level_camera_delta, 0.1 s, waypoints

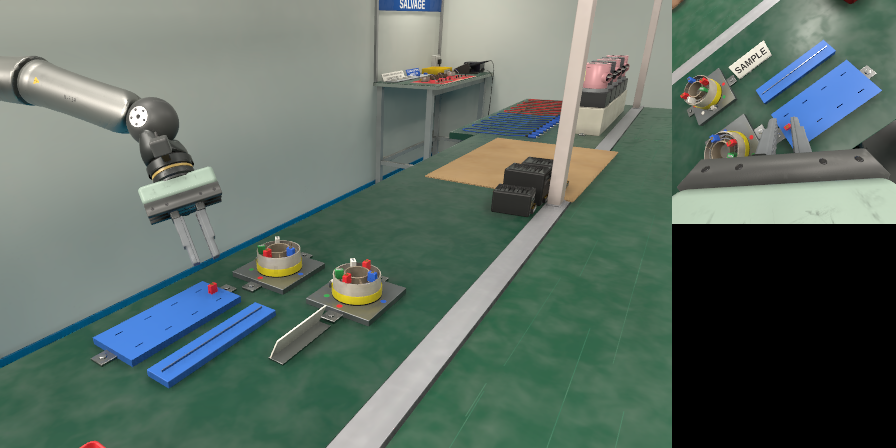R -201 313 665, 39 79 -48, -89 18 -42, 19. Base. Camera 386, -1 37 93, 100 1 0

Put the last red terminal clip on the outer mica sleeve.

R503499499519527504500 B500500500
